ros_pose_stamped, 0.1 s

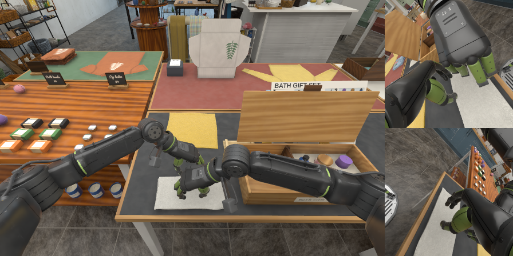R 379 -1 87, 9 1 -100, 6 100 2, 40, tips 15 19 125, 24 74 125, 6 75 125, -10 40 66, -21 39 59. L 466 13 86, -5 -2 -100, -6 100 -2, 41, tips 15 -19 125, 23 -74 125, 6 -74 125, -10 -40 66, -22 -39 59. Base. Head 0 43. Camera 107 0 639, 73 0 -68, 0 -100 0
right_pose: {position: {x: 0.3794, y: -0.0005, z: 0.0874}, orientation: {x: 0.030, y: 0.999, z: 0.007, w: 0.043}}
right_gripper: {position: 0.0404}
right_thumb: {thumb_x: 0.0148, thumb_y: 0.0190, thumb_z: 0.1246}
right_index: {index_x: 0.0239, index_y: 0.0741, index_z: 0.1251}
right_middle: {middle_x: 0.0062, middle_y: 0.0747, middle_z: 0.1252}
right_ring: {ring_x: -0.0099, ring_y: 0.0403, ring_z: 0.0659}
right_little: {little_x: -0.0215, little_y: 0.0389, little_z: 0.0593}
left_pose: {position: {x: 0.4658, y: 0.0130, z: 0.0864}, orientation: {x: 0.031, y: -0.999, z: 0.011, w: 0.025}}
left_gripper: {position: 0.0406}
left_thumb: {thumb_x: 0.0149, thumb_y: -0.0188, thumb_z: 0.1246}
left_index: {index_x: 0.0234, index_y: -0.0745, index_z: 0.1253}
left_middle: {middle_x: 0.0063, middle_y: -0.0744, middle_z: 0.1253}
left_ring: {ring_x: -0.0099, ring_y: -0.0401, ring_z: 0.0660}
left_little: {little_x: -0.0216, little_y: -0.0395, little_z: 0.0595}
base: {forward: 0.0000, left: 0.0000, turn_left: 0.000}
head: {pan: 0.000, tilt: 0.750}

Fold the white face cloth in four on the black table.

right_pose: {position: {x: 0.3797, y: 0.0073, z: 0.0869}, orientation: {x: 0.005, y: 0.999, z: 0.001, w: 0.037}}
right_gripper: {position: 0.0407}
right_thumb: {thumb_x: 0.0147, thumb_y: 0.0188, thumb_z: 0.1246}
right_index: {index_x: 0.0237, index_y: 0.0744, index_z: 0.1253}
right_middle: {middle_x: 0.0061, middle_y: 0.0749, middle_z: 0.1250}
right_little: {little_x: -0.0210, little_y: 0.0397, little_z: 0.0589}
left_pose: {position: {x: 0.4650, y: 0.0055, z: 0.0859}, orientation: {x: 0.006, y: -0.999, z: 0.003, w: 0.035}}
left_thumb: {thumb_x: 0.0148, thumb_y: -0.0190, thumb_z: 0.1246}
left_index: {index_x: 0.0234, index_y: -0.0750, index_z: 0.1256}
left_middle: {middle_x: 0.0065, middle_y: -0.0752, middle_z: 0.1254}
left_ring: {ring_x: -0.0099, ring_y: -0.0401, ring_z: 0.0661}
left_little: {little_x: -0.0214, little_y: -0.0395, little_z: 0.0595}
base: {forward: -0.0001, left: -0.0001, turn_left: 0.000}
